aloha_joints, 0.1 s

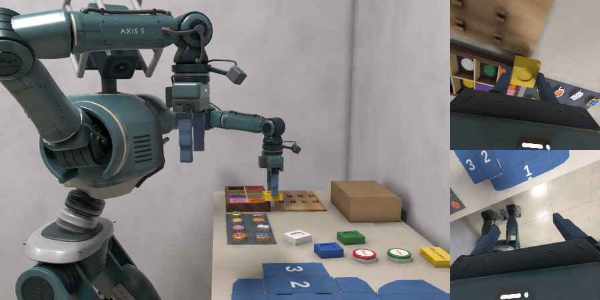R joints 7 127 18 118 134 -93 32, 306 -326 1114, 0 0 -100, 0 -100 0, 110. L joints 87 68 -90 104 88 -87 49, 439 346 872, 0 0 -100, 23 -97 0, 50. Torso joints 329. Base. Camera 463 -1136 1246, -12 98 -16, 99 12 -1
[1.514, 1.183, -1.577, 1.816, 1.538, -1.515, 0.863, 0.45, 0.122, 2.208, 0.312, 2.054, 2.334, -1.616, 0.564, 1.00, 0.329, 0.000, 0.000, 0.000]

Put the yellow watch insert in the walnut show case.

[1.499, 1.353, -1.566, 1.915, 1.538, -1.513, 0.766, 0.40, 0.122, 2.208, 0.313, 2.054, 2.334, -1.616, 0.564, 1.00, 0.329, 0.000, 0.000, 0.000]
